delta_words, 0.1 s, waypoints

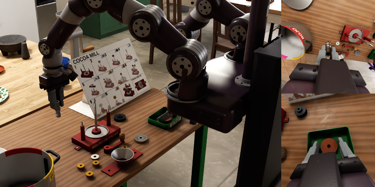R 117 900 1534, -58 71 41, 57 0 82, 66. L -302 669 1224, 0 100 0, 65 0 76, 20. Base. Camera 1786, 0 45 89, 100 0 0

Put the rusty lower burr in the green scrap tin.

R up 20 tipaway 0 L right 0 tipaway 0 close 8 B500500500
